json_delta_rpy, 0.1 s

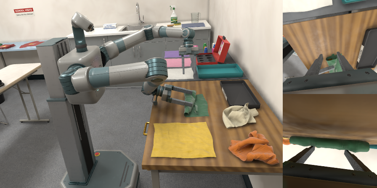R 666 -1 869, 96 -3 -26, 6 100 8, 128. L 670 247 940, 0 -37 -93, 100 0 0, 60. Base. Camera 604 -1266 1497, -16 89 -42, 99 14 -9

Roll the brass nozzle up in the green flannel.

{"right": {"position": {"x": 4.2, "y": -0.5, "z": -0.5}}}
